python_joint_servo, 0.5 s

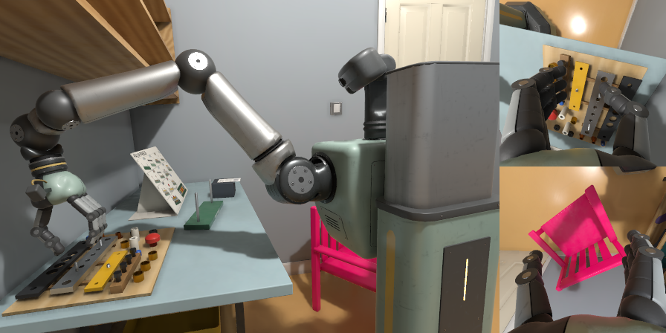R joints -18 141 18 96 -74 46 30, 485 -429 134, 0 0 -100, 0 100 0, 126, tips 0 -75 145, 23 74 147, 0 74 147, -23 74 147. L joints 166 31 83 85 38 73 26, 86 721 125, -11 -20 -97, 1 98 -20, 50, tips 0 35 145, 23 -33 147, 0 -33 147, -23 -33 147. Torso joints 445. Base. Camera -491 492 338, 95 -26 -15, -27 -96 -6
right.servo_j([-0.313, 2.459, 0.309, 1.682, -1.289, 0.808, 0.521])
right.gripper.move(0.126)
right.move_thumb(0.000, -0.075, 0.145)
right.move_index(0.023, 0.074, 0.147)
right.move_middle(0.000, 0.074, 0.147)
right.move_ring(-0.023, 0.074, 0.147)
left.servo_j([2.892, 0.545, 1.441, 1.480, 0.664, 1.276, 0.455])
left.gripper.move(0.050)
left.move_thumb(0.000, 0.035, 0.145)
left.move_index(0.023, -0.033, 0.147)
left.move_middle(0.000, -0.033, 0.147)
left.move_ring(-0.023, -0.033, 0.147)
torso.move(0.445)
base.move(0.000, 0.000, 0.000)

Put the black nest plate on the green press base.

right.servo_j([-0.311, 2.459, 0.309, 1.683, -1.290, 0.807, 0.521])
left.servo_j([2.882, 0.618, 1.626, 1.283, 0.611, 1.217, 0.536])
